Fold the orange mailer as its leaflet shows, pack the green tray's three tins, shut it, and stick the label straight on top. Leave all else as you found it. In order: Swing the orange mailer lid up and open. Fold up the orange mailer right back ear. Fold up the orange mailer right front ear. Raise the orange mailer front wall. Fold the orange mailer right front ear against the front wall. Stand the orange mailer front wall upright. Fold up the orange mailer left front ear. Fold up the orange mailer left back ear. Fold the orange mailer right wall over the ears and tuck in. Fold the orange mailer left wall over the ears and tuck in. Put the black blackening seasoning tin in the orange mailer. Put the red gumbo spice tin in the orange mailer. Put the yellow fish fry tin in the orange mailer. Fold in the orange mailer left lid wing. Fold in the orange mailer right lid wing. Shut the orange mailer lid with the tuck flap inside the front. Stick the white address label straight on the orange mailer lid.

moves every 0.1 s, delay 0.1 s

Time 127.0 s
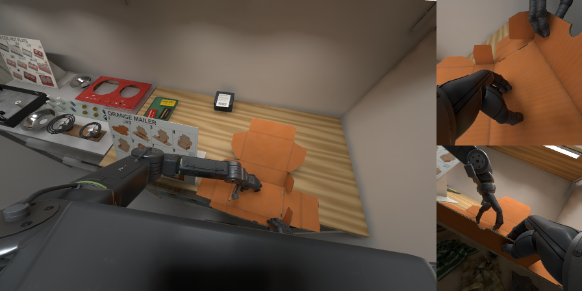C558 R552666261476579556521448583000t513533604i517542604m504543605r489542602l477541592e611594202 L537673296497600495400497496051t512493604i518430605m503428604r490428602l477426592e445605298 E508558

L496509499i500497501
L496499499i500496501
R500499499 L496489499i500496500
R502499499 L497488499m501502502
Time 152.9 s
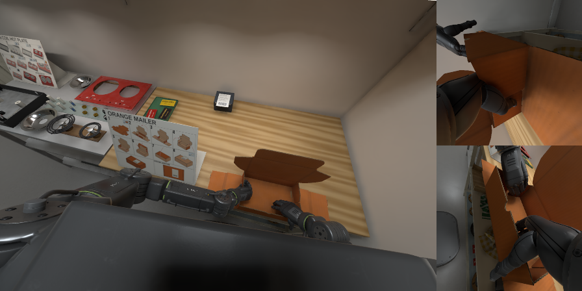C558 R567669267504600493448508585080t512489603i517589604m503590605r489590602l477588586e578604180 L529670299511562578405483527000t513467603i518457605m503459603r489462602l477460592e434614283 E508558

hold
hold
hold
R507477500506495504500t500496498i500505498m500505498r500505497l500503498
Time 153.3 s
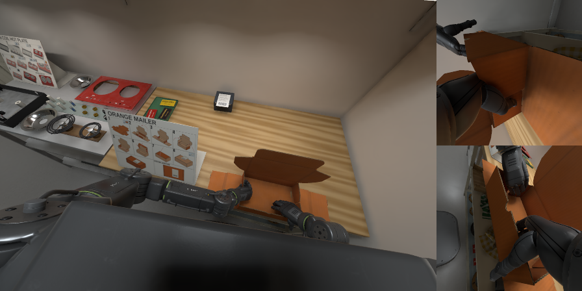C558 R567669267504600492448509585080t512489603i517589604m503590605r489590602l477588586e576604180 L529670300511562578405483527000t513467603i518457605m503459603r489462602l477460592e433614283 E508558

R517457500511491509500t500491495i500511494m500510494r500510494l500506496e534471489
R537452502516495517500t501486492i500513492m500512492r500514491l499513489e542463488
R557462506519502523500t498484489i500516489m500512491r501513491l497515486e532472494
R572473510519509526500t500489491i500514489m500512491e520489503
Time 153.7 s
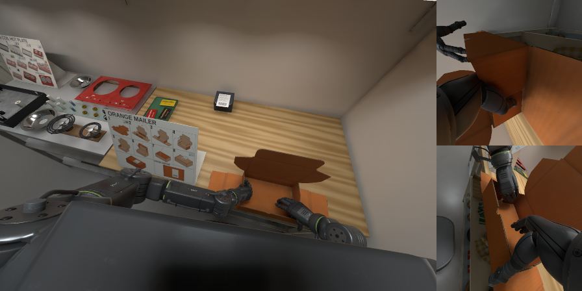C558 R573658267493600504443493582080t513478597i517598600m503600599r489602595l476597578e587595177 L529670300511562578405483527000t513467603i518457605m503459603r489462602l477460592e433614283 E508558

R575479515519512525500i501511490r500507494
R563482521514509518500t501498497
R546485526509506511500
R533487530i500500499l500501499
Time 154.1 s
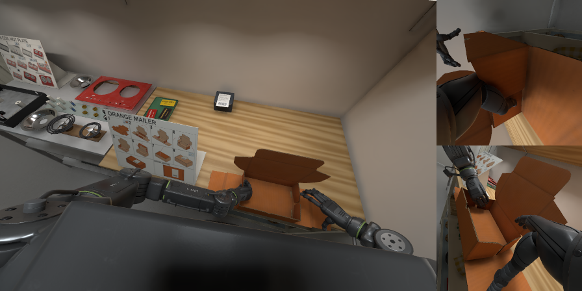C558 R594651273470592523457465583080t513469590i518611590m503610591r490610588l474605570e591597182 L529670300511562578405483527000t513467603i518457605m503459603r489462602l477460592e433614284 E508558

R525491527501501501500
R522501505500500498500
R520512480499499494500
R513512466496497484500
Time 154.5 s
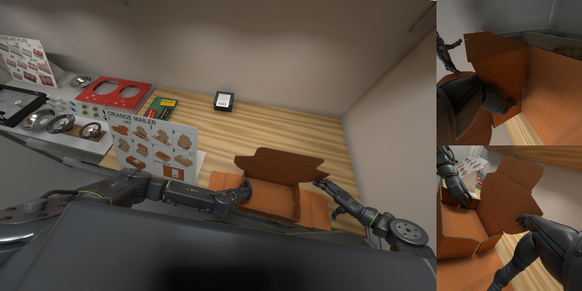C558 R603650278468592525458463583080t513469589i518611590m503610591r490610588l474605570e595599187 L529670299511562578405483527000t513467603i518457605m503459603r489462602l477460592e433614283 E508558

R505506464492494473500
R502500467490495469500
R504499470490498472500
R512506469495509488500
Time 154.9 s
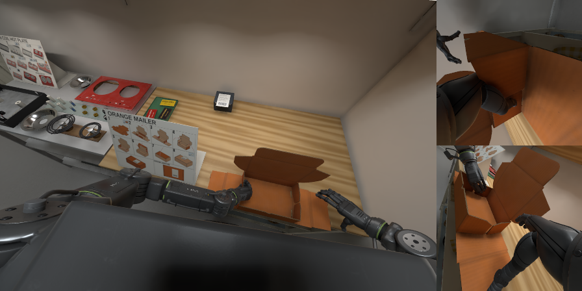C558 R606652267493598516447482583080t513469589i518610590m503610591r489611588l474605569e593590178 L529670300511562578405483527000t513467603i518457605m503459603r489462602l477460592e433614284 E508558

R518517466500520503500
R513530460506524511500
R501540454509523510500
R486547449511521507500
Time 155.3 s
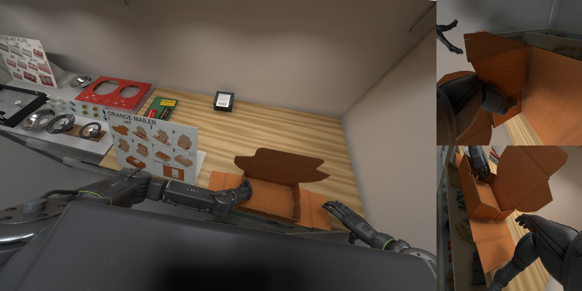C558 R611658256496598517464482591080t513469589i518610590m503610591r489611588l474605569e581593172 L529670300511562578405483527000t513467603i518457605m503459603r489462602l477460592e433614283 E508558

R476552446511519504500
R472557451512518503500
R471560461513517503500
R473561482515516502500
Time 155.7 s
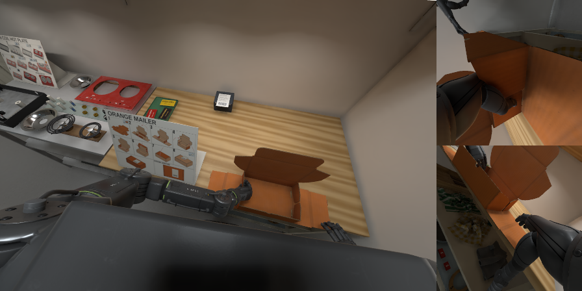C558 R604677239496594534487466593080t513469589i518610590m503610591r489611588l474605569e560602173 L529670300511562578405483527000t513467603i518457605m503459603r489462602l477460592e433614284 E508558

R476557504515514501500
R483543523511509501500
R491525533506505500500
R497506527
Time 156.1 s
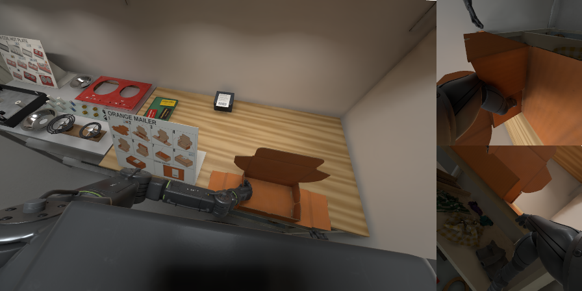C558 R598692243499588547499453588080t513469589i518610590m503610591r489611588l474605569e553613185 L529670300511562578405483527000t513467603i518457605m503459603r489462602l477460592e433614283 E508558

R500492516
R501481506
R500475502500499500500
R499472502499498500500m500502499r500502499
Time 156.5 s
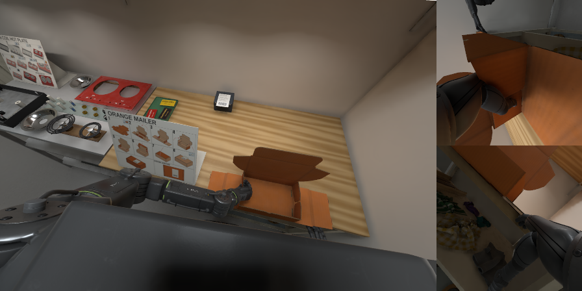C558 R598690246500588547500453588080t513469589i518610590m503609592r490609589l474605569e551612184 L529670300511562578405483527000t513467603i518457606m503460603r489463601l477460592e433614284 E508558

R497470503499496500500m500502498r500503498e499484480
R495469503498493500500m501503498e504482478
R492469504497490500500
R489470506494485499500m503503498
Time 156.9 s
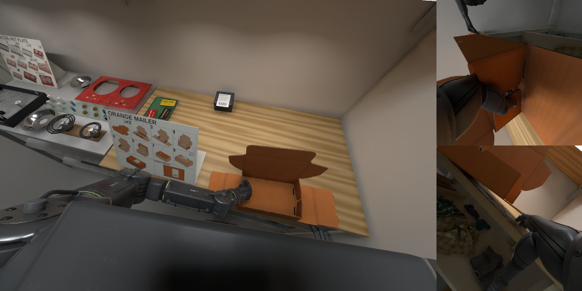C558 R598680247498589546496454589080t513469589i518610590m501609591r490612587l474605569e552607178 L529670300511562578405483527000t514467603i517457606m503461603r490465600l477460592e433614284 E508558

R487473507492483499500r500499500
R490481506493486498500m504503498 L499508499
hold
R498496502
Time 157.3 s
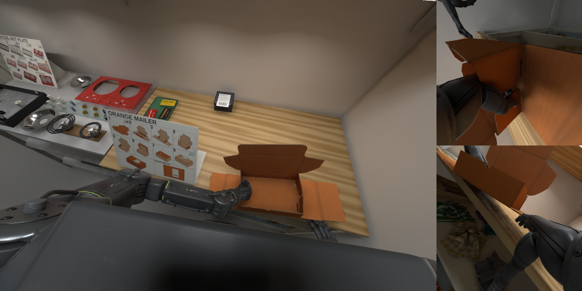C558 R594672248492592538481461590080t513469589i518610590m504610591r489611587l474605569e557601172 L529670300511561578405484526000t515468603i517457606m503462602r491467599l477460592e433614283 E508558

hold
hold
hold
R512498504503500501500m501504498
R524497508506500502500
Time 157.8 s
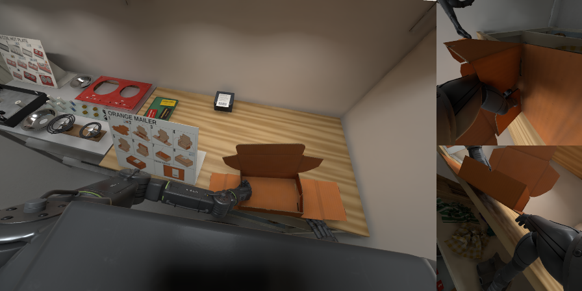C558 R594672248492592538480461590080t513469589i518610590m504610591r489611587l474605569e558602173 L529670300511561578405484526000t515468603i517457606m503462602r491467599l477460592e433614283 E508558

R534495511508500502500
R537495513509500502500m499503498
R538494513510501502500m498502498r500501500 L502507500500498502500
R535495513509501502500 L505507501499496501500
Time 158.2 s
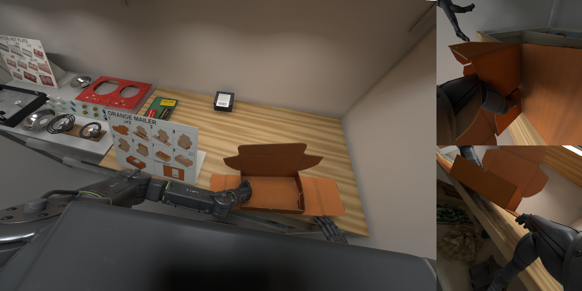C558 R605670252489588547481452586080t513469589i518610590m506611590r489611587l474605569e564606178 L529670300510561579405483525000t515467603i517457606m503462602r491467599l477460592e433615283 E508558

R526496509507501501500m497502498 L508507501499494501500
R515498506m498500500 L510507501499493501500
R507499502501500500500m499498502 L511507502500493501500
Rm500498502 L510507503501493500500
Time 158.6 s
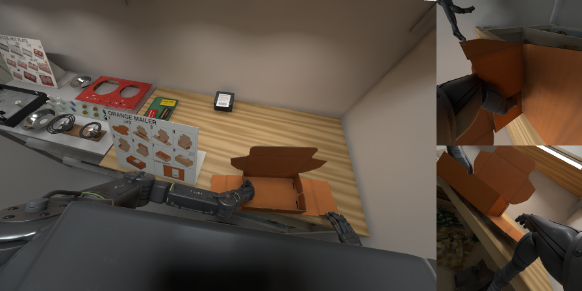C558 R611669254488585552482447583080t513469589i518610590m503613589r490611588l474605569e568608182 L532670300504562578403483519000t515467603i518458605m503461603r490464601l477460592e438617281 E508558

L510507503501493500500
R499500501 L509507503501492500500
L507506503
hold
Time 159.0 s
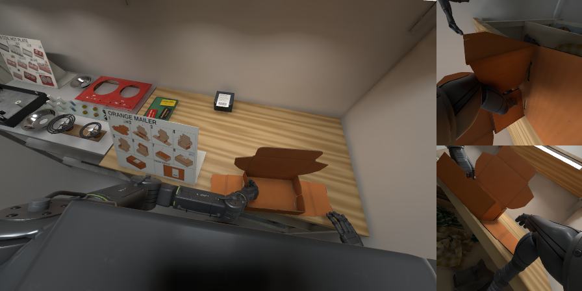C558 R612669255488585552481447583080t513469589i518610590m503611591r490611588l474605569e569608182 L536670300499561579402483511000t515467603i517457606m503461603r490465601l477460592e443619279 E508558

hold
hold
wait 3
R501501502
hold
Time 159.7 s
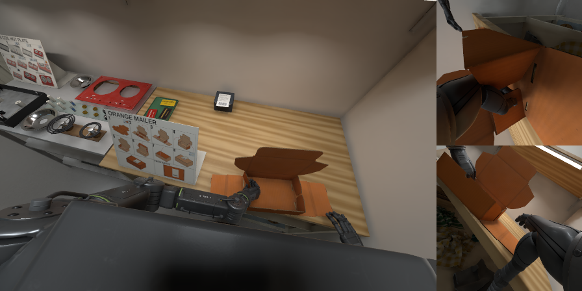C558 R612669255488585552482447583080t513469589i518610590m503611591r490611588l474605569e569608182 L536670300497561579402484509000t515466603i517456606m503461603r490465600l477460592e444619278 E508558

hold
R500501501
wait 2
R503493520484504499500t500505505i500493505m500494505r500494505l502495506e516485489
R506484539469509498500t500510508i500488509m500488509r500489509l502491510e543468483
